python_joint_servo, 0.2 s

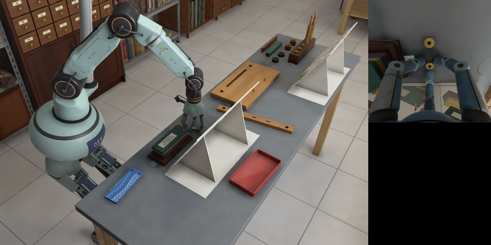R joints -16 28 103 -4 39 -23, 452 140 14, 0 0 -100, 74 68 0, 23, tips 0 -19 146, 17 10 146, -18 10 146. Torso joints 195. Base. Camera 812 -952 1004, -27 72 -64, 94 34 -1
arm.servo_j([-0.282, 0.493, 1.789, -0.072, 0.684, -0.408])
arm.gripper.move(0.023)
arm.move_thumb(0.000, -0.019, 0.146)
arm.move_index(0.017, 0.010, 0.146)
arm.move_middle(-0.018, 0.010, 0.146)
torso.move(0.195)
base.move(0.000, 0.000, 0.000)

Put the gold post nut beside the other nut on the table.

arm.gripper.move(0.030)
arm.move_thumb(0.000, -0.024, 0.147)
arm.move_index(0.019, 0.011, 0.146)
arm.move_middle(-0.020, 0.012, 0.146)
